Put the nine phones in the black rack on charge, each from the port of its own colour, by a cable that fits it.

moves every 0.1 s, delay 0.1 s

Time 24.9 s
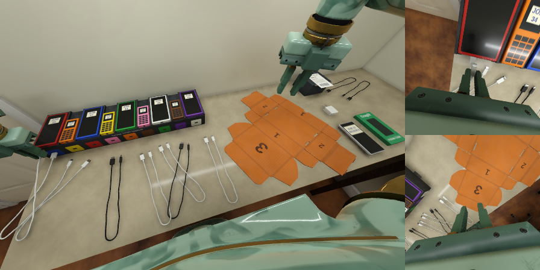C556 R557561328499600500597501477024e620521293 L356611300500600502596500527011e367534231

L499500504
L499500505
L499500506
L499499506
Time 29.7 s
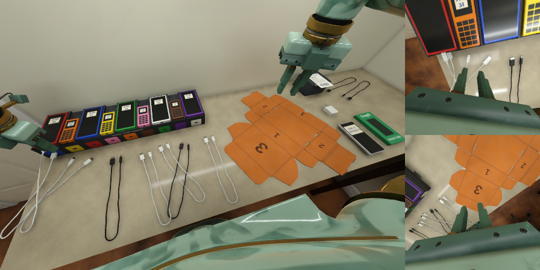C556 R557561328499600500597501477024e619521293 L375601302500600500598500479024e367530232

L520528500500520500500
L512523499500513499500
L507515499500508499500
L503507499
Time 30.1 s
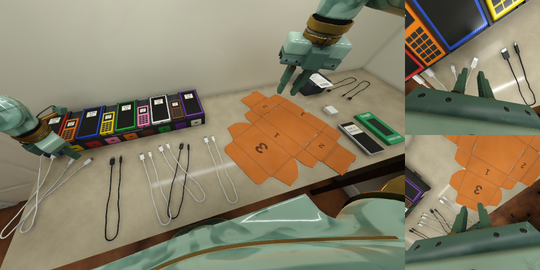C556 R557561328499600500597501477024e620521293 L385612302500600499587500450024e368534236

hold
hold
hold
L500504499500501500500
L499509498500503500500
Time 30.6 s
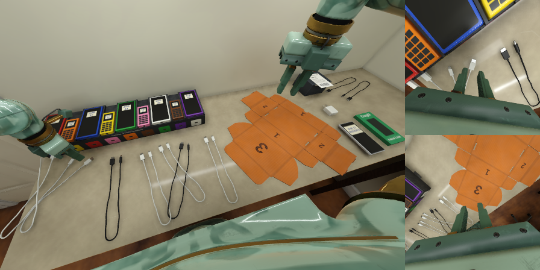C556 R557561328499600500597501477024e620521293 L386614302500600500585499448024e368535236

L498516497500504500500
L497520496501505500500
L498521496
L499517497500502501500
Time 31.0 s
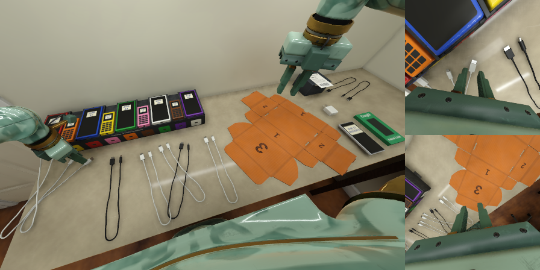C556 R557561328499600500597501477024e620521293 L385620301501600500582499443024e368538236

L500512499
L500508500500501500500
hold
hold
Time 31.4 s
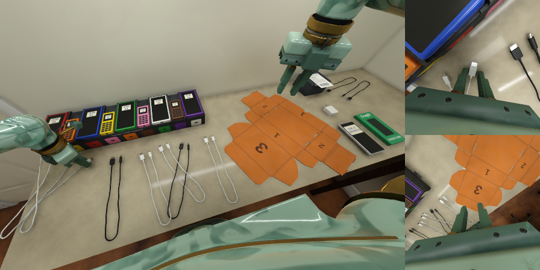C556 R557561328499600500597501477024e620521293 L385626300500600500581500441024e368541237

hold
L501500499500500500490
L500502499
L500505499
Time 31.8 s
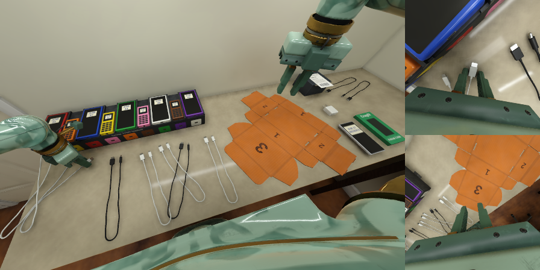C556 R557561328499600500597501477024e620521293 L385626300500600500581500441015e368541237

L500509499e501501503
L500510499500500500500
hold
hold
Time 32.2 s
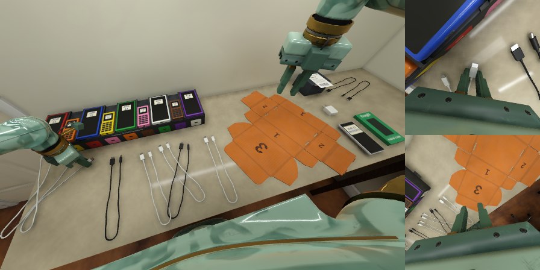C556 R557561328499600500597501477024e619521293 L385627300500600500581500441016e368540238

L500507500500500500492
L500506500500500500492
L499506500500500500492
hold
L499505500
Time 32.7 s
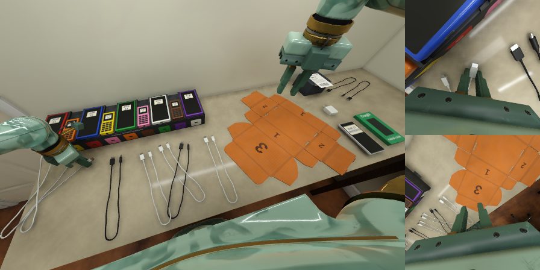C556 R557561328499600500597501477024e619521293 L385627300501600500581499441015e368540238

L499499500
L500492500500498500500
L502484499500491500500
L505479498500481500500
L507483497500469500500
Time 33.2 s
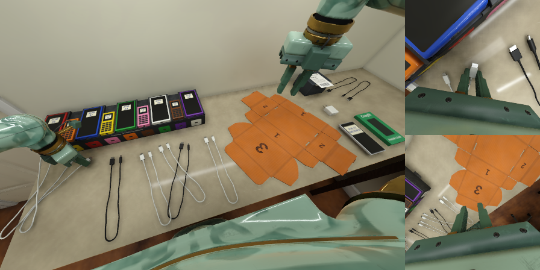C556 R557561328500600500597501477024e620520293 L385624300500600500584500446015e368539237

L508489497500461500500
L510492498500458499500
L511494500500460499500e502492506
L509501507501469500500
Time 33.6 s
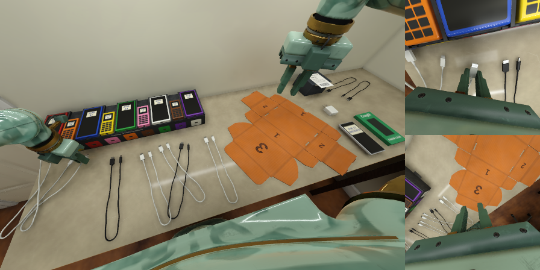C556 R557561328499600500597501477024e620521293 L389618299500600500600500494015e368536236

L507507513501479500500
L503510515501489500500
L500509514
L499506510501500500500
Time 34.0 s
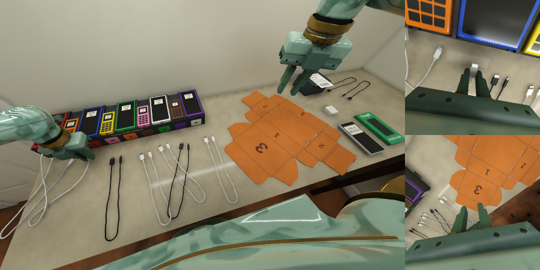C556 R557561328499600500597501477024e620520293 L392620303500600501596500527015e370535241

L499502507
L498500506
L498499505
L499499503
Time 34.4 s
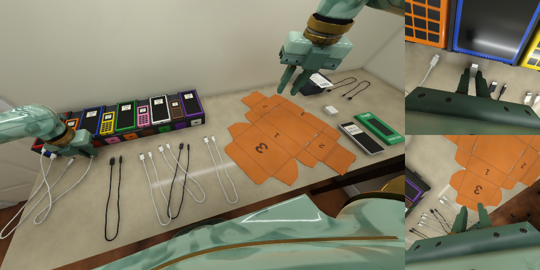C556 R557561328499600500597501477024e620520293 L391622307500600502596500527015e371536244

L500499502
L500500501
hold
hold
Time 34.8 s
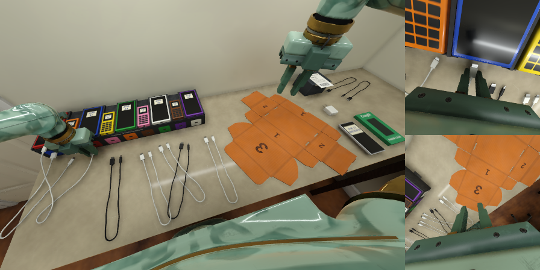C556 R557561328499600500597501477024e620521293 L391622308500600502596500527015e371536245

hold
L499499502
L499499504
L498499506
L498498507
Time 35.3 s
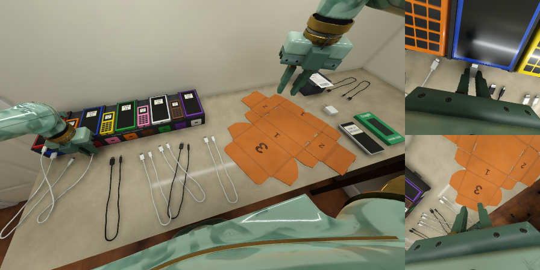C556 R557561328499600500597501477024e620521293 L390622309500600502596500527015e372537246

L498498508
L498499508
L498500507
L498499506
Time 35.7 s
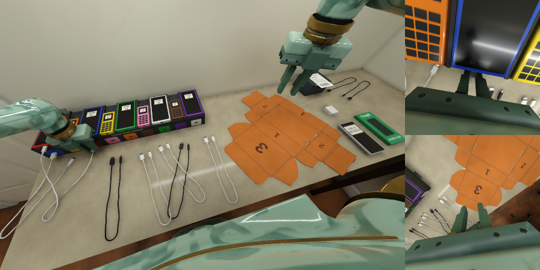C556 R557561328499600500597501477024e620521293 L389622312500600501596500527015e373537248

L498499506
hold
hold
hold
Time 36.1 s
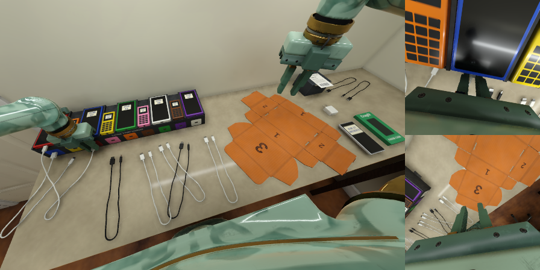C556 R557561328499600500597501477024e619521293 L389622314500600500596500527015e373537250

L498500505
L498499507
L497499508
L497500509
hold
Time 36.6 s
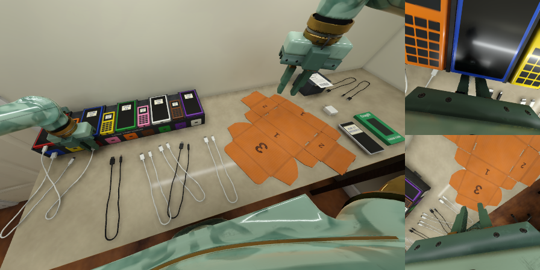C556 R557561328499600500597501477024e619521293 L389622314500600500596500527015e374537251

hold
hold
L499500504
L499500502
L500500501
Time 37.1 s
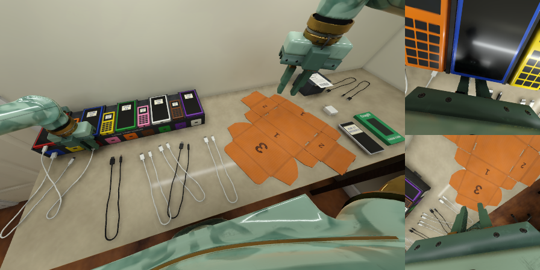C556 R557561328499600500597501477024e619521293 L389622315500600500596500527015e374538251

L500500499
hold
L500499499501500500500
hold
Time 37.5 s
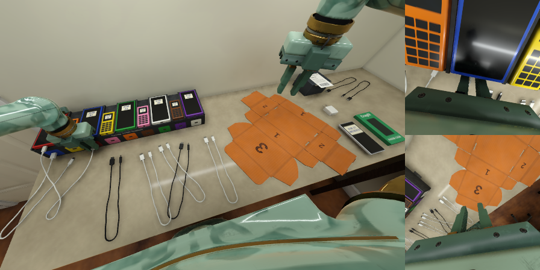C556 R557561328499600500597501477024e620520293 L389622314500600502596500528015e374537249

hold
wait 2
L500499499500500500510
hold
hold
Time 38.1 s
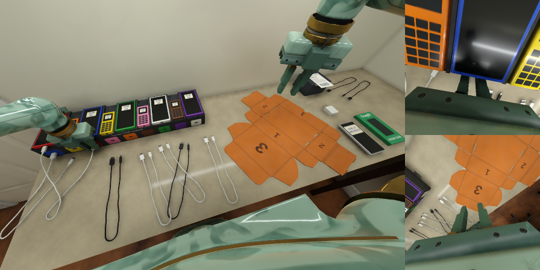C556 R557561328499600500597501477024e620520293 L389622314500600502596500528017e373537249

hold
hold
hold
L501495499500500500495
L501489498
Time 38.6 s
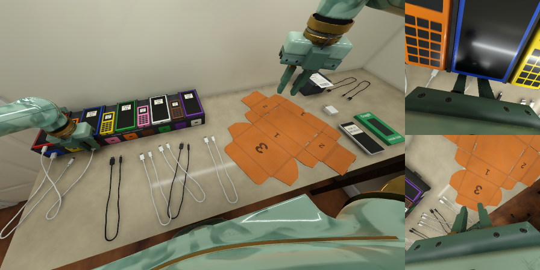C556 R557561328499600500597501477024e620521293 L389621314500600502596500528025e373537249

L501478495
L501469493
L501459491499501500500e495478487
L497456489498502500500
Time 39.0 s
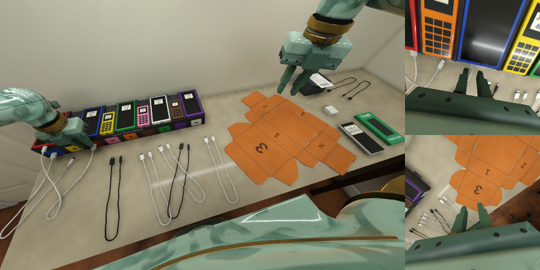C556 R557561328499600500597501477024e620521293 L389611312500600502596500527020e372533246

L485465486498507500500
L472481485498512500500
L463502485499517500500
L460518487499520500500
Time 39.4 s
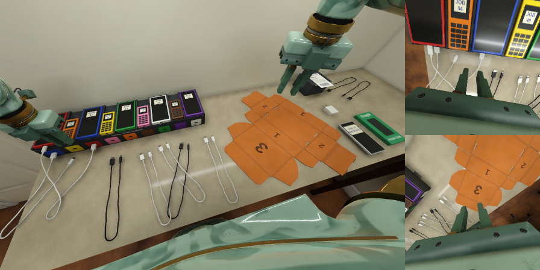C556 R557561328499600500597501477024e620521293 L382599307500600500599500515020e369528239

L468528489500520500500
L479530492500518501500
L489524494500513501500
L494515496500508501500
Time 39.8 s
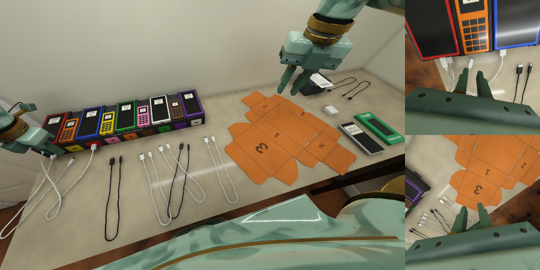C556 R557561328499600500597501477024e620521293 L370611302500600500599500488020e367534234

L497507498501504500500
hold
L501500500500500500500
hold
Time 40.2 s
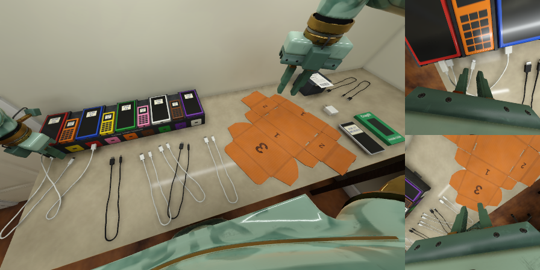C556 R557561328499600500597501477024e620521293 L369614302500600500599500483020e367536233

hold
L500504499
L500509497500499500500
L499516496500498500500
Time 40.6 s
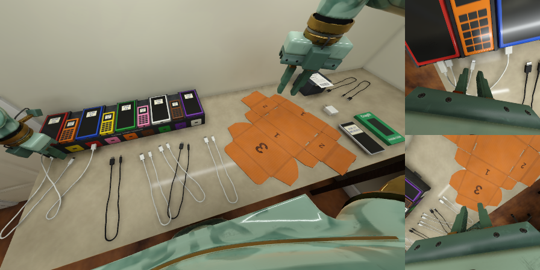C556 R557561328499600500597501477024e620520293 L369615301500600500599500483020e367536234

L499520495e501503502
L500520496500499500500e501504503
L500517498
L500513499500499500500
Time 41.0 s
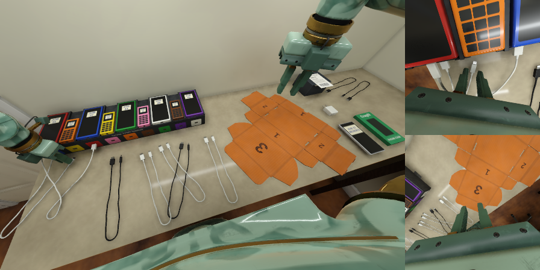C556 R557561328499600500597501477024e620520293 L369623300500600500599500485020e367538235

L500507500
L500503499
hold
hold
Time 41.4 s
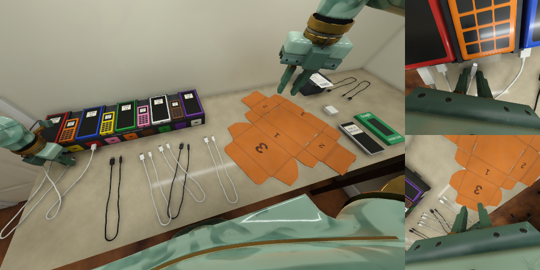C556 R557561328499600500597501477024e620521293 L369626300500600500599500486020e368540235

L500500500500500500490
L501502500
L501505500
L501509500
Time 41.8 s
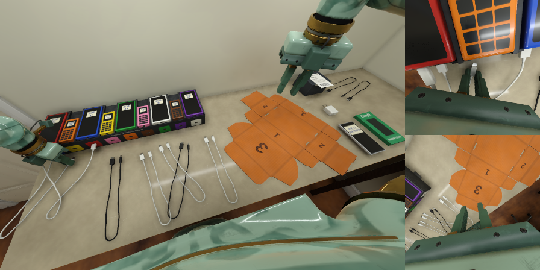C556 R557561328499600500597501477024e619521293 L368626300500600500599500486011e368540236

hold
L500507499
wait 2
L500507499500500500494
L500506499500500500494
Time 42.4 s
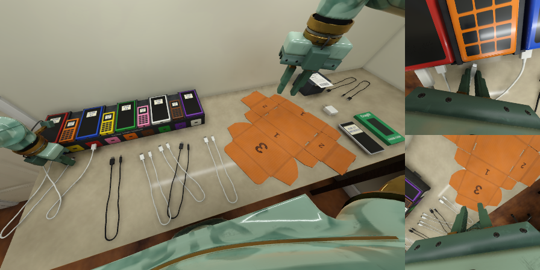C556 R557561328499600500597501477024e619521293 L368627300500600500599500486012e368540236

L500506499500500500494
hold
L499502500
L498495500
L497484501
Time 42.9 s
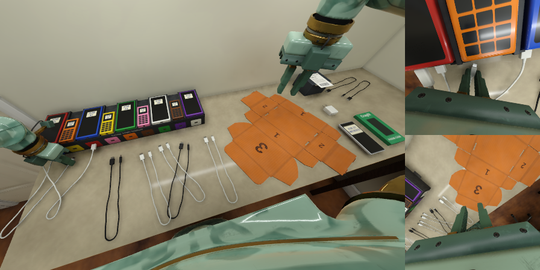C556 R557561328499600500597501477024e619521293 L368627300500600500599500486011e368540236

L496471502
L496465501
L496464502500499500500
L504467501500496500500
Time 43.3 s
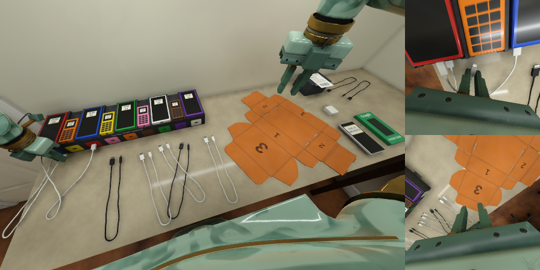C556 R557561328499600500597501477024e620520293 L367617301500600500599500486011e367537233

L517472499500492500500
L532478497500486500500
L547484495499480499500e502485504
L551492497499478499500e503487508
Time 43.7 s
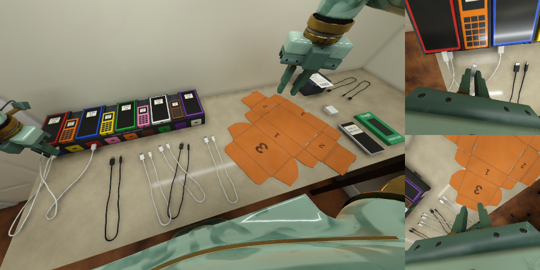C556 R557561328499600500597501477024e620520293 L373605301500600501600500498011e367532231

L545500502500480499500
L530510508501486499500
L514517514502492500500
L503518516
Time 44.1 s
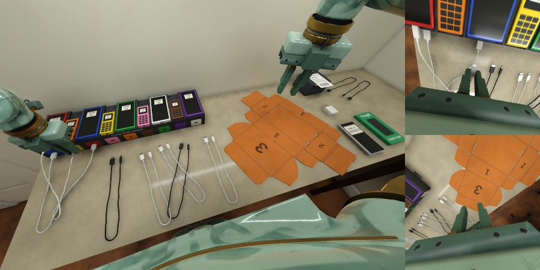C556 R557561328499600500597501477024e619521293 L391605302500600501597500525011e368529237

L499514514
L498508510
L498503507
L498500506
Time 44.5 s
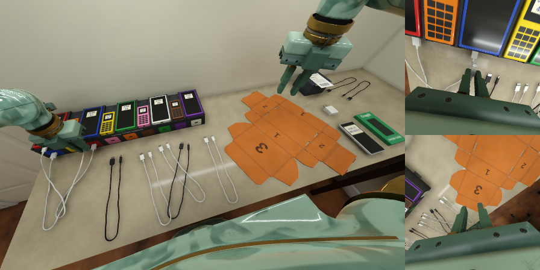C556 R557561328499600500597501477024e620520293 L391611307499600502596500527011e370532242

L498500505
L498500504
hold
L500499501
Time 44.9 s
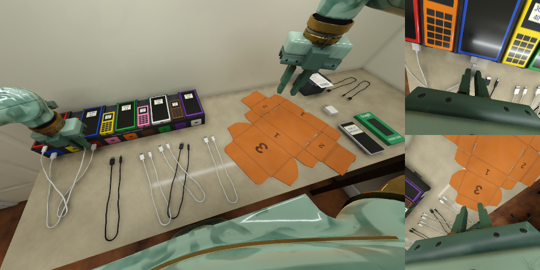C556 R557561328499600500597501477024e620521293 L390611310499600502596500527011e371532244

hold
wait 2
L500499501
L500499502
L499498504
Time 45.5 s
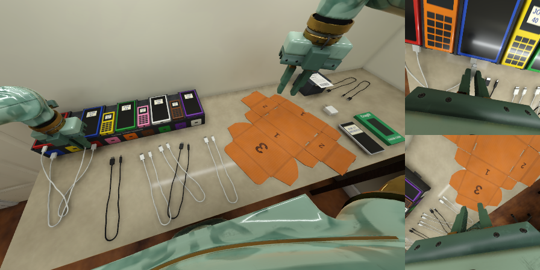C556 R557561328499600500597501477024e620521293 L390611311499600502596500527011e371532245

L499498505
L499498506
L499499506
L498499507
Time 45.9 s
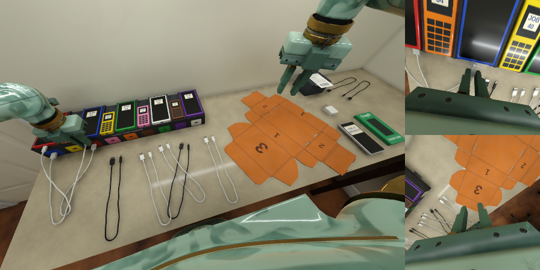C556 R557561328499600500597501477024e620521293 L390610313499600502596500527011e372532246

L498500507
L498499506
L498499506
hold
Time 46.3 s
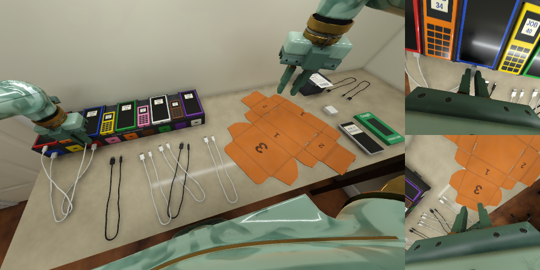C556 R557561328499600500597501477024e619521293 L389611315500600501596500527011e373532249

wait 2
L498499506
L498499507
L498499508
L498499508
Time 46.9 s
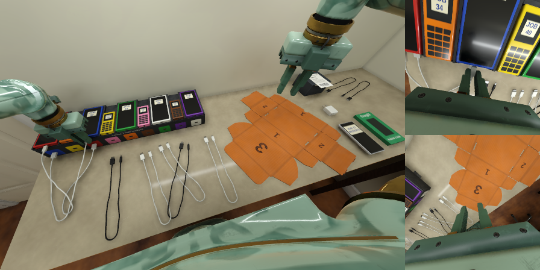C556 R557561328499600500597501477024e619521293 L389611315500600500596500527011e373533249

hold
hold
hold
L499499504
L499499503
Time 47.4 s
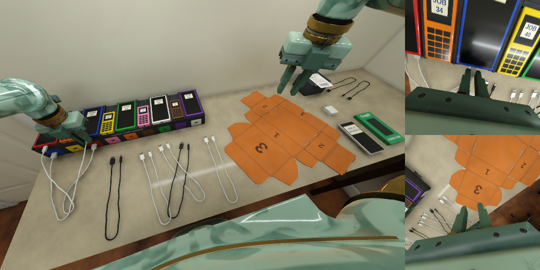C556 R557561328499600500597501477024e619521293 L389611316500600500596500527011e374533250

L500499501
L501499499
hold
L501499499501500500500
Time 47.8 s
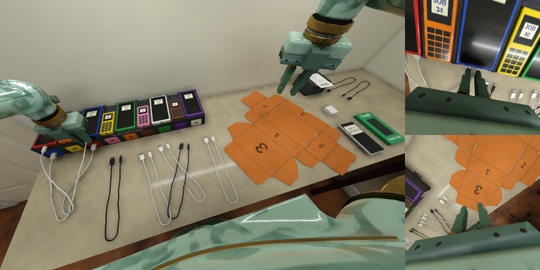C556 R557561328499600500597501477024e620521293 L389611315499600502596500527011e373532248

hold
hold
L500499500500500500510
hold
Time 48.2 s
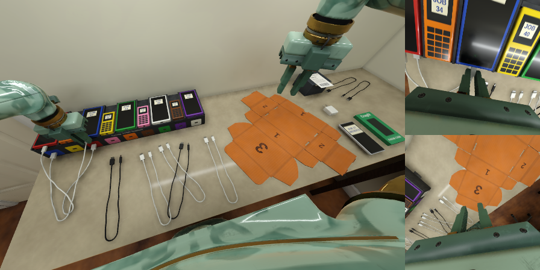C556 R557561328499600500597501477024e620521293 L389611315499600502596500527013e373532248

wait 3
L500500499
hold
hold
L500495499500500500503
L501489497
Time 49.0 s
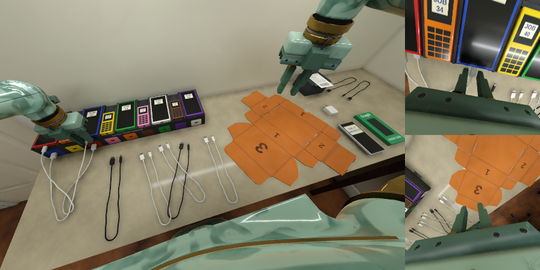C556 R557561328499600500597501477024e620521293 L389610315499600502596500528021e373532248

L502479494
L505473490499500500500
L516475484
L527485479498500499500e498486492
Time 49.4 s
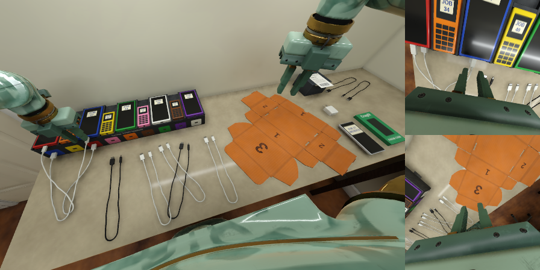C556 R557561328499600500597501477024e620521293 L391602312499600502596500528024e372529245

L536503478e500493498
L538518481
L531528485499501500500
L521530489499502500500
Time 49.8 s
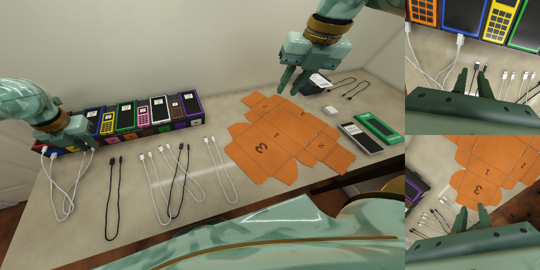C556 R557561328499600500597501477024e620521293 L405604304500600500596500527024e371526244

L512525493500502499500
L507517496
L503508497
hold
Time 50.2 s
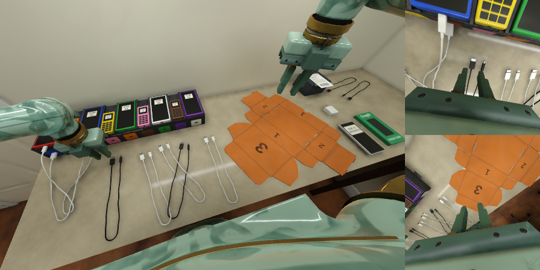C556 R557561328499600500597501477024e620521293 L410614302500600500597500526024e372531247

hold
hold
L501504499
L501509498
L500516497500499500500
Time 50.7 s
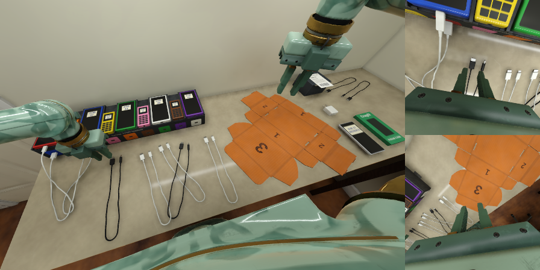C556 R557561328499600500597501477024e620521293 L410615301500600500597500526024e372532247

L500520497500498500500
L500521497
L500517498
L500512499
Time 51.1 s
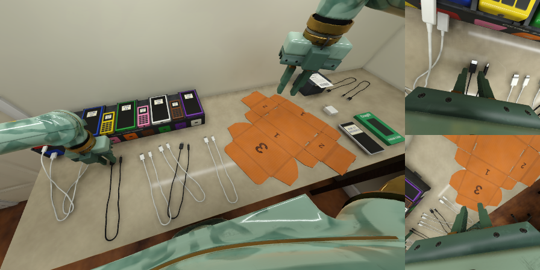C556 R557561328499600500597501477024e620521293 L410623300500600500596500527024e373536248

L500508500
hold
hold
hold
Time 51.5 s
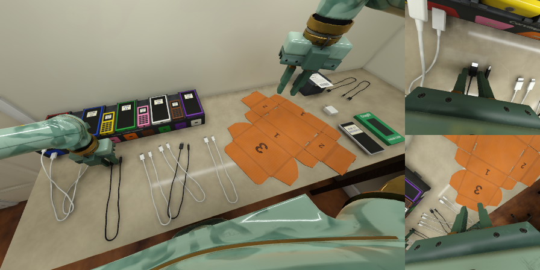C556 R557561328499600500597501477024e620521293 L410626300500600500596500527024e373538248

L500500499500500500490
L500502499
L500505499
L500509499
L500509499
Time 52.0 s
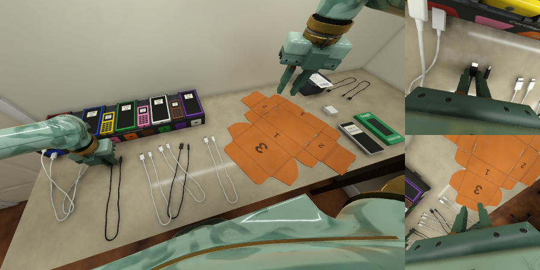C556 R557561328499600500597501477024e619521293 L410626301500600500596500527016e373538249

hold
hold
L500507500500500500492
L500505500500500500492
